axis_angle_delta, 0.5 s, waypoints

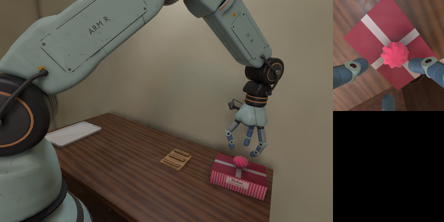R 464 -302 148, 3 1 -100, 46 -89 0, 58, tips 0 -37 147, 32 19 147, -32 18 146. Base. Camera -124 -356 435, 80 50 -33, 55 -83 7

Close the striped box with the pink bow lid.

position: -5.7 0.0 4.3; rotation: 0.58 0.82 -0.06 0.2; gripper: 5.8; thumb: 0.0 0.0 0.0; index: 0.0 0.1 0.0; middle: 0.0 0.0 0.0
base: 0.0 0.0 0.0
